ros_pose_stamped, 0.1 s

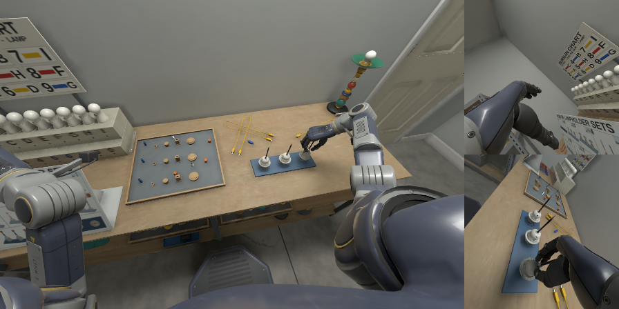R 505 -470 102, 0 1 -100, 35 94 1, 13, tips 15 33 124, 24 61 125, 7 61 125, -10 41 66, -21 39 60. L 398 457 393, 34 71 -62, -45 -45 -77, 96, tips 15 12 123, 21 -106 124, 4 -106 125, -13 -107 122, -28 -104 102. Base. Head -11 54. Camera 106 -15 711, 58 -12 -81, -20 -98 0
right_pose: {position: {x: 0.5050, y: -0.4696, z: 0.1021}, orientation: {x: 0.177, y: 0.984, z: 0.003, w: 0.002}}
right_gripper: {position: 0.0131}
right_thumb: {thumb_x: 0.0149, thumb_y: 0.0327, thumb_z: 0.1241}
right_index: {index_x: 0.0239, index_y: 0.0607, index_z: 0.1251}
right_middle: {middle_x: 0.0067, middle_y: 0.0611, middle_z: 0.1250}
right_ring: {ring_x: -0.0096, ring_y: 0.0405, ring_z: 0.0664}
right_little: {little_x: -0.0210, little_y: 0.0388, little_z: 0.0598}
left_pose: {position: {x: 0.3984, y: 0.4571, z: 0.3925}, orientation: {x: -0.851, y: 0.292, z: -0.049, w: 0.433}}
left_gripper: {position: 0.0960}
left_thumb: {thumb_x: 0.0150, thumb_y: 0.0120, thumb_z: 0.1231}
left_index: {index_x: 0.0211, index_y: -0.1057, index_z: 0.1242}
left_middle: {middle_x: 0.0040, middle_y: -0.1062, middle_z: 0.1253}
left_ring: {ring_x: -0.0125, ring_y: -0.1069, ring_z: 0.1215}
left_little: {little_x: -0.0281, little_y: -0.1044, little_z: 0.1022}
base: {forward: 0.0000, left: 0.0000, turn_left: 0.000}
head: {pan: -0.197, tilt: 0.936}

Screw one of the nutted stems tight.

right_pose: {position: {x: 0.5048, y: -0.4691, z: 0.1025}, orientation: {x: 0.178, y: 0.984, z: 0.000, w: 0.002}}
right_gripper: {position: 0.0129}
right_thumb: {thumb_x: 0.0150, thumb_y: 0.0328, thumb_z: 0.1241}
right_middle: {middle_x: 0.0067, middle_y: 0.0612, middle_z: 0.1250}
right_ring: {ring_x: -0.0096, ring_y: 0.0406, ring_z: 0.0658}
right_little: {little_x: -0.0207, little_y: 0.0387, little_z: 0.0599}
left_pose: {position: {x: 0.3978, y: 0.4571, z: 0.3926}, orientation: {x: -0.852, y: 0.291, z: -0.049, w: 0.433}}
base: {forward: 0.0000, left: -0.0001, turn_left: 0.000}
